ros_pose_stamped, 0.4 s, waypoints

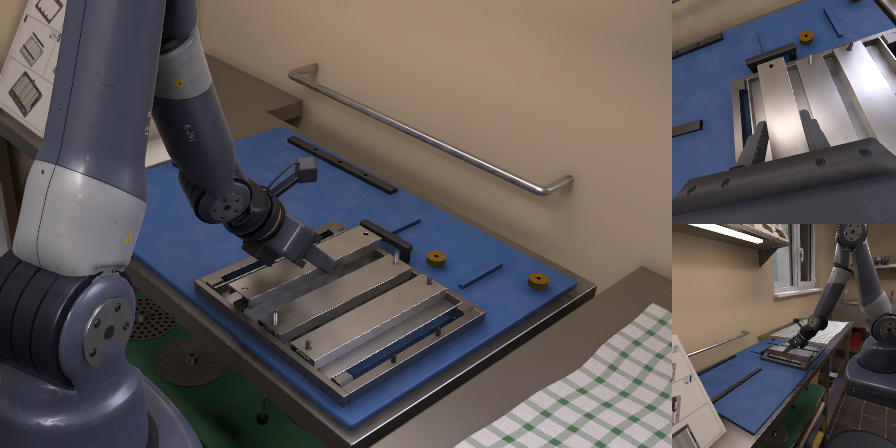R 460 91 61, 70 0 -71, 0 -100 0, 44. Base. Camera -200 -623 694, 60 61 -51, 73 -68 5
pose: {position: {x: 0.4598, y: 0.0912, z: 0.0610}, orientation: {x: 0.925, y: 0.002, z: 0.380, w: 0.001}}
gripper: {position: 0.0435}
base: {forward: 0.0000, left: 0.0000, turn_left: 0.000}

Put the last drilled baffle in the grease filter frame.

pose: {position: {x: 0.4593, y: 0.0912, z: 0.0511}, orientation: {x: 0.925, y: 0.002, z: 0.380, w: 0.002}}
gripper: {position: 0.0315}
